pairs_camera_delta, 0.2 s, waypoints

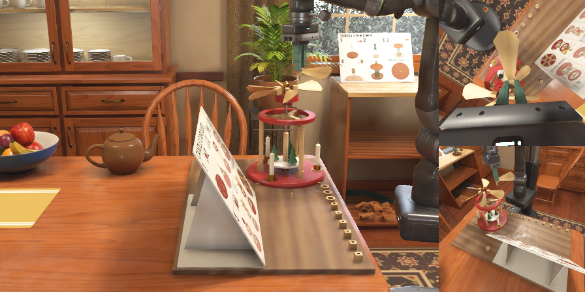R 230 -229 1575, 1 97 26, -71 19 -67, 11. Base. Camera 1382, -1 -96 -29

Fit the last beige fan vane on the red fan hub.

position x=-5 y=-7 z=+51 rotation rx=+0.0 ry=-11.4 rz=-3.6 grip=-11 | base forward=+0 left=+0 turn_left=+0.0
